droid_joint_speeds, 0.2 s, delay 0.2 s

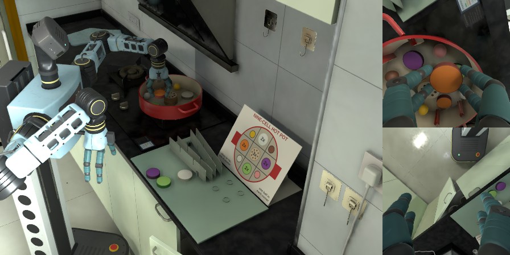R joints 144 74 -106 121 -58 112 141, 329 -291 338, 0 0 -100, 0 100 0, 112, tips 19 -66 131, 19 66 131, -19 66 131, -19 -66 131. L joints 91 100 -82 124 94 -98 37, 334 419 176, -1 2 -100, -97 -24 1, 44, tips 19 30 131, 19 -30 131, -19 -30 131, -19 30 131. Torso joints 685. Base. Camera 784 -1273 1213, -14 80 -58, 98 18 0

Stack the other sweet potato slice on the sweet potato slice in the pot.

[0.00, -0.01, 0.00, -0.01, 0.00, 0.00, 0.00, 0.00, 0.000, 0.000, 0.000, 0.000, 0.000, 0.000, 0.000, 0.000, 0.000, 0.000, 0.000, 0.000, -0.01, 0.16, -0.06, -0.61, -0.14, 0.03, -0.18, 0.74, 0.000, 0.000, 0.000, 0.000, 0.000, 0.000, 0.000, 0.000, 0.000, 0.000, 0.000, 0.000, -0.002, 0.000, 0.000, 0.00]
